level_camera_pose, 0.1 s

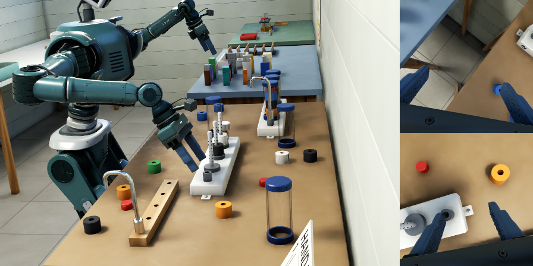R -44 480 1283, 50 86 -11, -25 1 -97, 67. L 15 354 2290, 40 91 11, 26 0 -96, 110. Base. Camera 588, -2 30 95, 100 8 0
R489620571550586489475501403067 L504589823540591511526500404110 B500500500

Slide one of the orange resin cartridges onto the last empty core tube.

R494623558548586484467500406067
